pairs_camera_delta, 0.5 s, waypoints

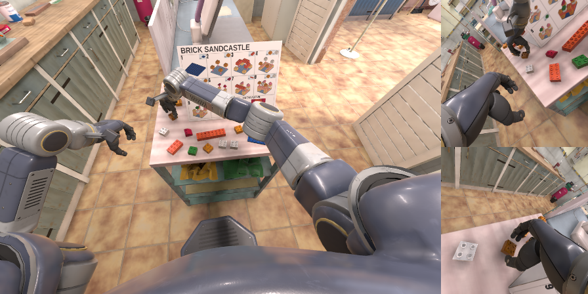R -230 -161 698, 1 54 84, -71 -59 38, 42, tips 15 19 124, 24 76 125, 6 76 125, -10 40 66, -21 39 59. L -321 -8 512, 0 54 84, -3 84 -54, 49, tips 15 -15 124, 24 -78 125, 6 -79 125, -10 -40 66, -22 -39 60. Base. Camera 1389, 0 -54 -84

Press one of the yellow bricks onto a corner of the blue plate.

R: position x=+1 y=+7 z=+10 rotation rx=+0.1 ry=+0.0 rz=+0.0 grip=-29 thumb thumb_x=+1 thumb_y=+17 thumb_z=-3 index index_x=+0 index_y=-12 index_z=-2 middle middle_x=+0 middle_y=-11 middle_z=-2 ring ring_x=+0 ring_y=+0 ring_z=-2 little little_x=+0 little_y=+0 little_z=+0 | L: position x=+22 y=+27 z=-9 rotation rx=-0.1 ry=+0.0 rz=+0.0 grip=-1 thumb thumb_x=+0 thumb_y=+0 thumb_z=+0 index index_x=+0 index_y=+0 index_z=+0 middle middle_x=+0 middle_y=+0 middle_z=+0 little little_x=+0 little_y=+0 little_z=+0
